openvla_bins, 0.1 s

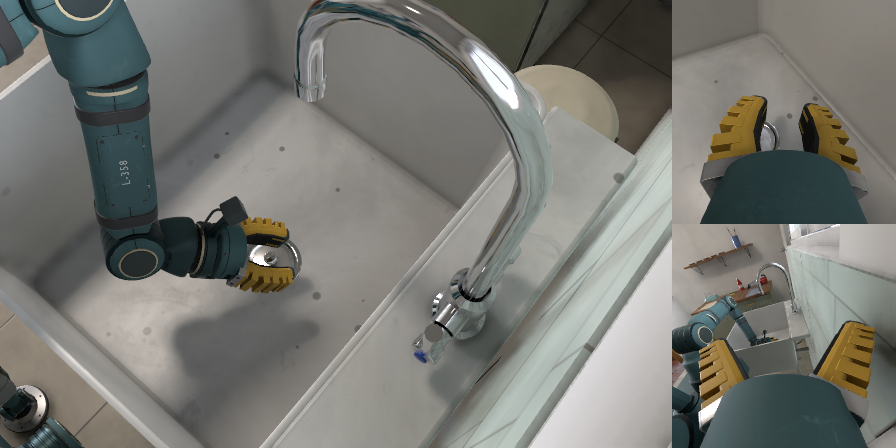R -328 409 153, 65 -65 39, 74 65 -16, 87. L -75 43 929, 83 11 54, 16 90 -42, 38. Camera 975, 3 -42 -91

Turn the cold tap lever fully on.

128 128 128 128 128 128 254 127 131 109 128 133 134 107
